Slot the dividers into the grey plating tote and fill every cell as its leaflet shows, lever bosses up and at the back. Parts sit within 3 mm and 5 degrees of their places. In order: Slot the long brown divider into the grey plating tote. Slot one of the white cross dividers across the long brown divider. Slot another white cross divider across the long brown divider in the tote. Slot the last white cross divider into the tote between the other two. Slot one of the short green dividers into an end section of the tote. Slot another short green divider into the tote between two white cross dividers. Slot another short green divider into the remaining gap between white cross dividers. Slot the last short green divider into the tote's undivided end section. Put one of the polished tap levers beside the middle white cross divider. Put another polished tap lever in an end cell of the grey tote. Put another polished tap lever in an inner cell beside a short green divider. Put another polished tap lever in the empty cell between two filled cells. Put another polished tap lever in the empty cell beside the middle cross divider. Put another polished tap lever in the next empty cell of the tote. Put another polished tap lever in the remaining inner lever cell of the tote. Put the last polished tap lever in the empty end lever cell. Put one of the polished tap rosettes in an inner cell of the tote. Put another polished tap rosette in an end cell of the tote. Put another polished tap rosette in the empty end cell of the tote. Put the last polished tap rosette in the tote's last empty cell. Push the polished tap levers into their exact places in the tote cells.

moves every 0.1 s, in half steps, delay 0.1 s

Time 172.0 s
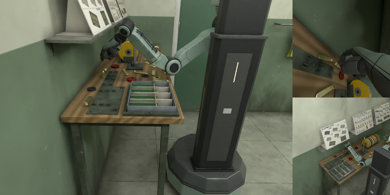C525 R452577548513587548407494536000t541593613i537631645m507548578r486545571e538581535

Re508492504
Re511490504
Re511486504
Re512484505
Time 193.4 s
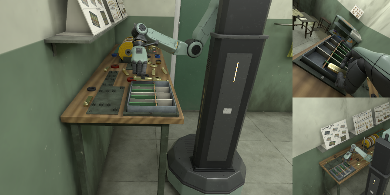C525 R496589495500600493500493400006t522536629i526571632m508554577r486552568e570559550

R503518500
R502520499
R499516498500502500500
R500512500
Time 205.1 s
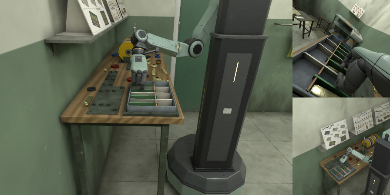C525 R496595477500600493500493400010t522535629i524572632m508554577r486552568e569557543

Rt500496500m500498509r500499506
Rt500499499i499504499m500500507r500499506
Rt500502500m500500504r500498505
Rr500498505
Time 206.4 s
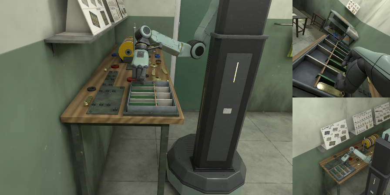C525 R498590484497600493486493401015t522532629i523581630m508552590r486548580e575561547

R526500609503564503500
R525504617501566502500
R526508624501568502500
R526514627502568499500
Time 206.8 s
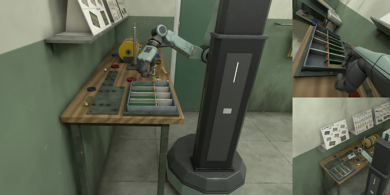C525 R502590505493600496448493415015t522532629i523581630m508552590r486548580e597569557

R524518628502566499500
R524520628502566496500
R523522627500564494500
R520522617500558497500
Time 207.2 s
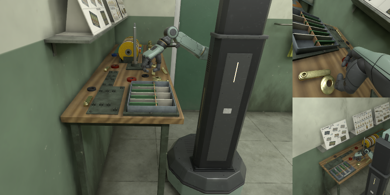C525 R509593536493600499410493457015t522532629i523581630m508552590r486548580e616571562

R518520602500550497500
R515518584502542496500
R510514565502532496500
R506510545503522497500
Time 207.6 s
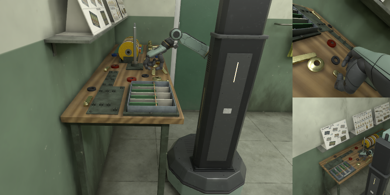C525 R513596557495600499401495491015t522532629i523581630m508552590r486548580e626571562

R503506526502512499500
R502504512502506499500
hold
R500500500
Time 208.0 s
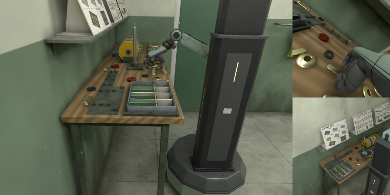C525 R514598565497600500400497505015t522532629i523581630m508552590r486548580e627571562

hold
hold
R500508500
R500518500
R500518500
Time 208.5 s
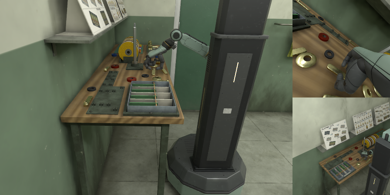C525 R514599565497600500400497505015t522532629i523581630m508552590r486548580e627571562

R500514500
R500510500
R500508500
hold
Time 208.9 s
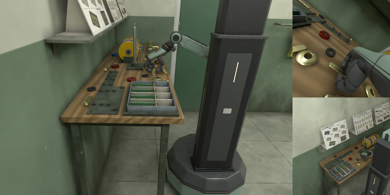C525 R514602565497600500400497505015t522532629i523581630m508552590r486548580e628571562

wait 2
Rt500503500i500497500
Rt500505500i501495500
hold
Ri501495500
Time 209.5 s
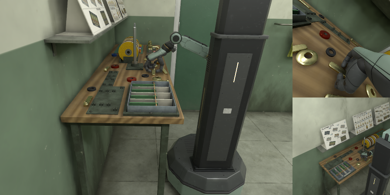C525 R514603565497600500400497505012t522535629i523578630m508552590r486548580e628571562

Ri500495500
Rt500501500i500495500
Rt500502500i500495500
Rt500500499i500498499
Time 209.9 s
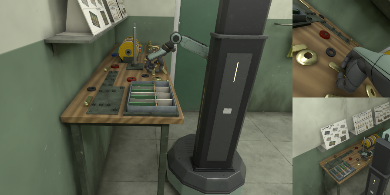C525 R514603565497600500400497505006t522537629i524573631m508552590r486548580e628571562

Rt500505497i501494497m500500497r500501497
Rt501510495i502490494m500499496r500500496
Rt501512495i502489494
Rt501513495i502487494m500500496r500500497
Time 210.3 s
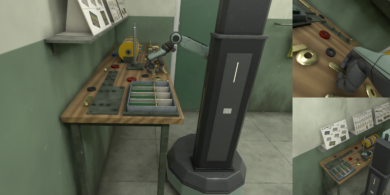C525 R514603565497600500400497505006t522537629i524572631m508552587r486549577e628571562

Rm500500496r500500497
Rm500500496r500500497
Rm500500496r500501497
Rm500500496r500501497
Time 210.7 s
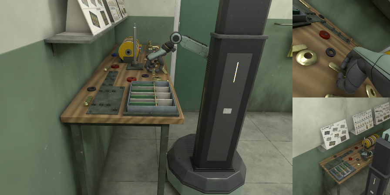C525 R514603565497600500400497505006t522537629i524572631m508552582r486548573e628571562

hold
R499492496501498502500m500501497r500501497
R497472490501496502500
R491460471504490505500
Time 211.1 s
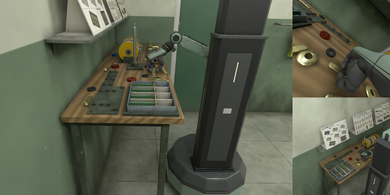C525 R514602564496600501400496504006t522537629i524572631m508552578r486550569e628571562

R484464443508480506500m500501499r500502498
R475470414511470509500
R468472391512462511500
R468472378508456509500
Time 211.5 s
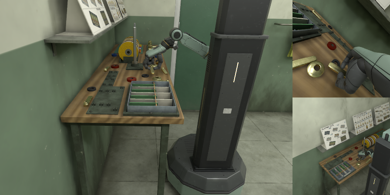C525 R509594550490599506401491486007t522537629i524572631m508554576r486552567e624571563

R470470374501450502500
R472470377496444495500
R476470382492440491500
R478476390490436488500
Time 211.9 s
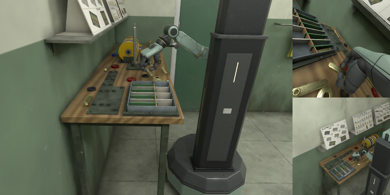C525 R503588523488599504414491450007t522537629i524572631m508554576r486552567e610571561

R482486400493434488500
R484496412494432492500
R484502422495432494500
R486506433496434495500
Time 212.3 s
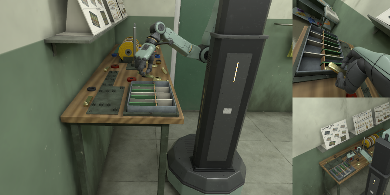C525 R499586501495600496449494414007t522537629i524572631m508554576r486552567e590567555

R489510444496440498500
R490510454496450498500
R492508465497462500500
R495504475497472500500
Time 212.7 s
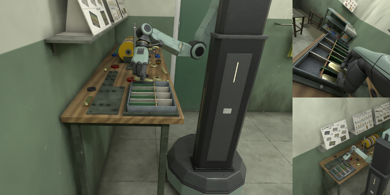C525 R497589489499600494488494401007t522537629i524572631m508554576r486552567e575561549

R497502484497482500500
R498500491498490501500
hold
hold
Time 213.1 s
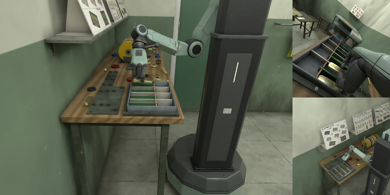C525 R496590486500600493500493400007t522537629i524572631m508554576r486552567e570558547

hold
R500510500
R500518500
R501520502
R500514500500498500500
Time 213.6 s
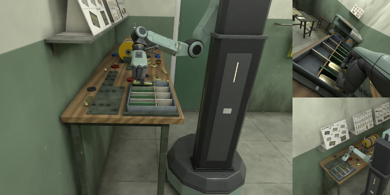C525 R496592486500600493500493400007t522537629i524572631m508554576r486552567e570558547

R500510500
R500506500
hold
hold
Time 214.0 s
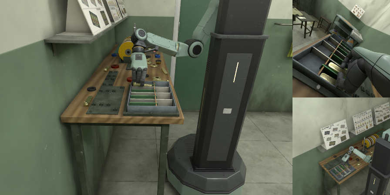C525 R496595486500600493501493400007t522537629i524572631m508554576r486552567e570558547

hold
R502500499t501507497i501493496
Rt499500500i500499500
R501500502t500499500i500501500
hold
Rt500498500i499504500m500499503r500499502
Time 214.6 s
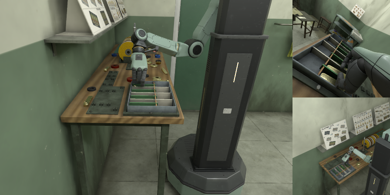C525 R496595486500600493501493400007t522537629i524572631m508554576r486552567e570558547

Rt500495500i499507499m500499507r500498506
Rt500496499m500498509
Rt500499499m500500507r500499506
Rm500500506r500499506
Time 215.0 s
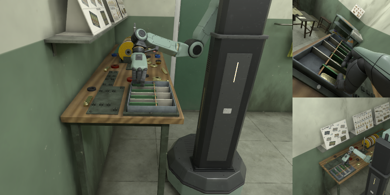C525 R496595486500600493501493400014t522532629i523578630m508552584r486550573e570558547

Rr500499506
Rr500499504
Rm500500501
hold
hold
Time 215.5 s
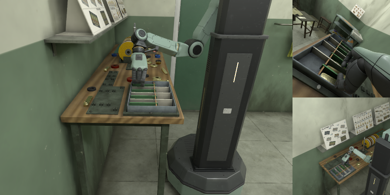C525 R496595486500600493501493400013t522534628i523579630m508552589r486549579e570558547

R500496500
R500492500
R500484500
R500478500
R500480500
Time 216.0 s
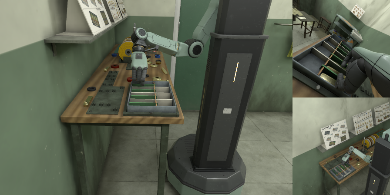C525 R496593486500600493501493400013t522534628i523579630m508552589r486549579e570558547

R500488500
hold
hold
hold
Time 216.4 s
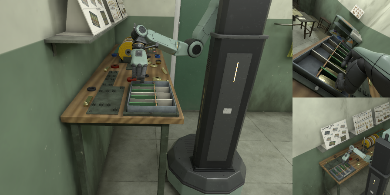C525 R496590486500600493501493400013t522534628i523579630m508552589r486549579e569558547

R505500519t500496500i499504500
R512500542502502499500t500493501i499507500
R517498567503504500500
R521496584503504500500t500497500
R527496603503506500500
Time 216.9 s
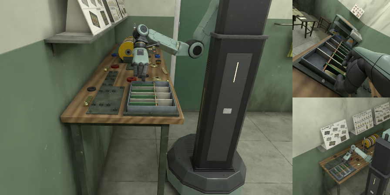C525 R498590495500600494499494400022t522528629i522585631m508552589r486549579e573560550

R532498619503510500500
R535498625503514500500
R534498628504520499500
R533498626503528497500
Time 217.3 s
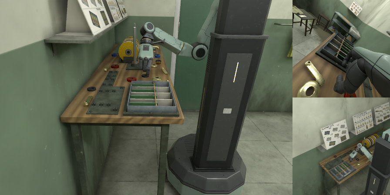C525 R505589520498600495492495400023t522527629i522586631m508552589r486549579e583565560

R533500626503536497500
R533500626503544497500
R534500628502552499500
R533500626502560499500
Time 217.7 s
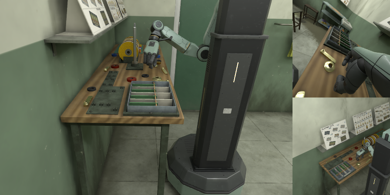C525 R512589547497600496466495406023t522527628i522586631m508552589r486549579e596569567

R532502622500562497500
R529502606500558497500
R522500589502550499500
R517500567503538497500
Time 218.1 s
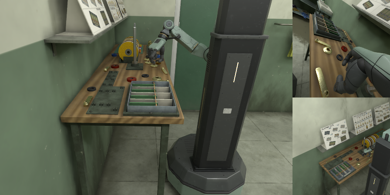C525 R519589573496600495428494430023t522527628i522586631m508552589r486549579e609571567

R513502549503528497500
R506502526502516499500
R502500509
hold
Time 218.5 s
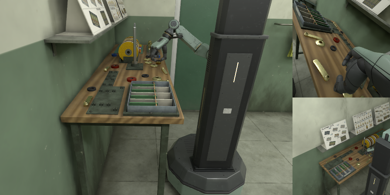C525 R522589584497600496415495448023t522527628i522586631m508552589r486549579e613571566

hold
B499500500
B493500500
B482500499
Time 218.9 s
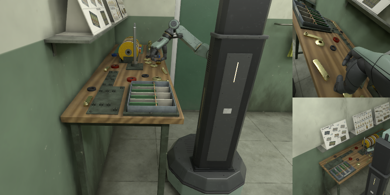C525 R522589584497600497415496448023t522527628i522586631m508552589r486549579e613571566

B470500499
B459500498
B451500498
B448500498
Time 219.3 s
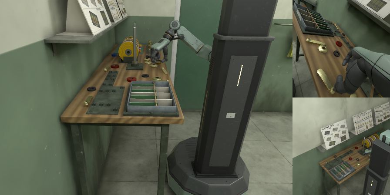C525 R523589570497600497415496448023t522527628i522586631m508552589r486549579e613571554

B447500498
B450500498
B456500498
B465500499
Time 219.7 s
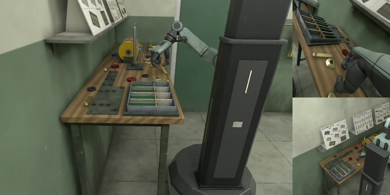C525 R523589547497600497415496448023t522527628i522586631m508552589r486549579e613571531

B476500499
B489500499
hold
hold
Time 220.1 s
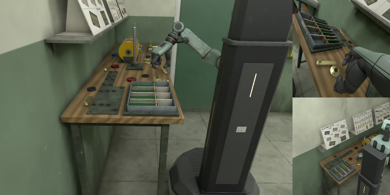C525 R523589539497600497414496449023t522527628i522586631m508552589r486549579e613571520

hold
hold
R506504516500506500500
R511512541500512500500
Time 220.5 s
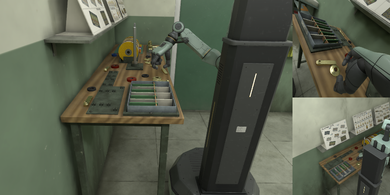C525 R523589540497600497414496449023t522527628i522586631m508552589r486549579e613571520

R516520562500518500500
R520522577502522499500
R521524584503526500500
R521524587503528500500
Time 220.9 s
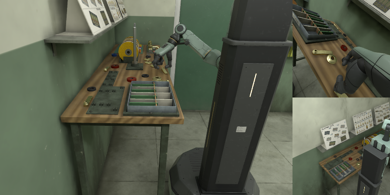C525 R527593554496600497408496462023t522527628i522586631m508552589r486549579e614571520

R520522577502524499500
R516518562503518497500
R509512539504512499500
R505506522503506500500
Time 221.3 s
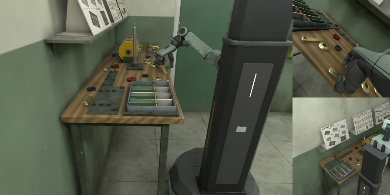C525 R531598570496600498403496478023t522527628i522586631m508552589r486549579e614571521

R503502510
R501500504502502499500
hold
hold
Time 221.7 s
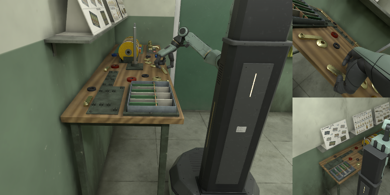C525 R531598572497600499402497480023t522527628i522586631m508552589r486549579e614571522

R502510499t500502500i500498500
R503518500t501505500i501495500
R503518500
R501514502t500503500i501495500
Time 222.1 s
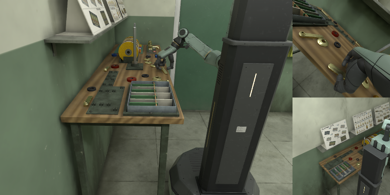C525 R532601572497600499402497480018t522530629i523583631m508552589r486549579e615571521

R501512502i501495500
R500508500t499501500i500495500
Rt500502500i500495500
R500500500t500503500i500495500
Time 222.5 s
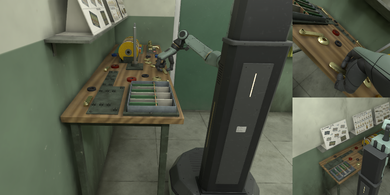C525 R532603572497600499402497480013t522532629i524577631m508552589r486549579e615571520

Rt500504500i500495500
Rt500504500i501495500
Rt500504500i501495500
Rt500501499i500498499
Rt500502498i500497498m500500498r500500498
